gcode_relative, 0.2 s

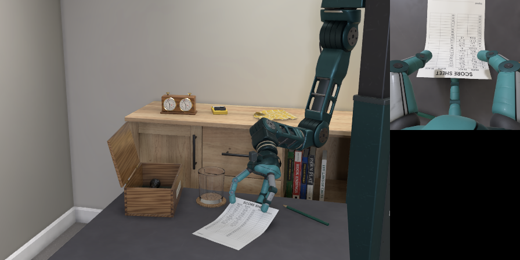R -22 513 39, -11 52 -84, 95 -20 -25, 68, tips 0 -58 152, 49 28 153, -11 6 152. Camera -918 1480 596, 74 -62 -25, -64 -77 0

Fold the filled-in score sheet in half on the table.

G91 G1 X-1.0 Y-0.5 Z0.3 A2.4 B-1.9 C3.2 S68.4
